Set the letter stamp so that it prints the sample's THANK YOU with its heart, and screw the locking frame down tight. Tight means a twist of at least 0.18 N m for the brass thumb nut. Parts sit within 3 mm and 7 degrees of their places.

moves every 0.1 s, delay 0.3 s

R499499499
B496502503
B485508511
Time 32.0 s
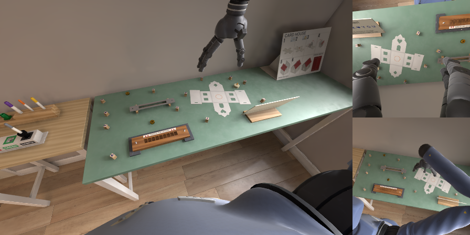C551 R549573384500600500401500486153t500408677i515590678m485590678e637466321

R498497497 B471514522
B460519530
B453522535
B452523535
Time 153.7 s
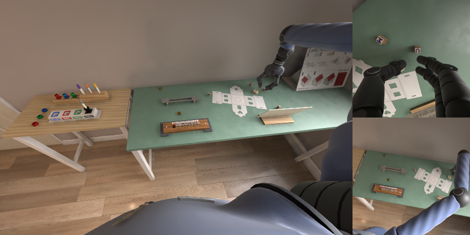C551 R669654451502600499589497454024t500476677i515523678m485522678e648536347

hold
hold
hold
hold
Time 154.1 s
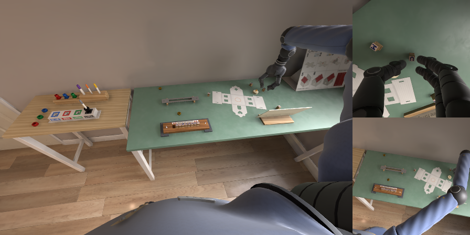C551 R673656453503600499590497457024t500476677i515523678m485522678e646538349

hold
hold
R499498498500499500500
R499498498500500500500
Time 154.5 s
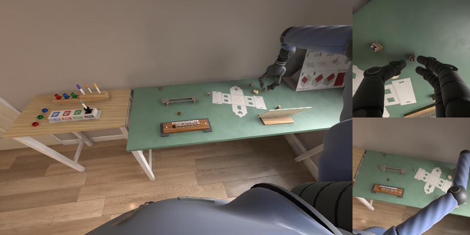C551 R673656453503600500590497457024t500476677i515523678m485522678e646538349

R499496499500502500500
R499493498500506500500
R498489498500515499500
R499487498500524499500
R499489499500531500500
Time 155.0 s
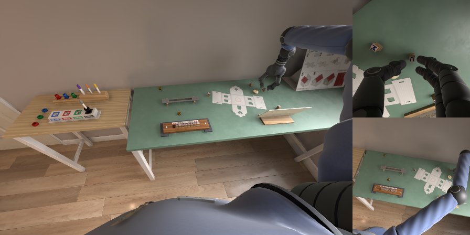C551 R673656453503600499590497457024t500476677i515523678m485522678e646538349

R500493499500535500500
R500496498500537499500
R499497498500538499500
R499498498500538500500
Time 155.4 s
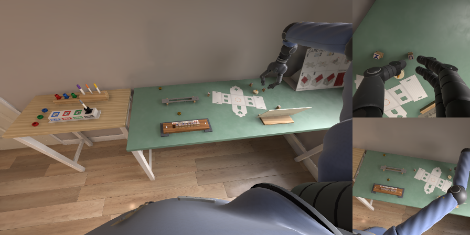C551 R673652453503600498571497429024t500476677i515523678m485522678e646539349

R499498498500537500500
R500498497500537499500e485510512
R500498498500538499500
R499498498500538500500e486506511
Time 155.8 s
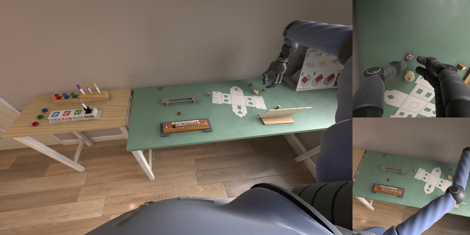C551 R673651453502600497520497402024t500476677i515523678m485522678e644543351

R499500496500537500500
R500495498500537499500e489507508
R500496497500538500500e489507508
R499498497500538500500e490508507
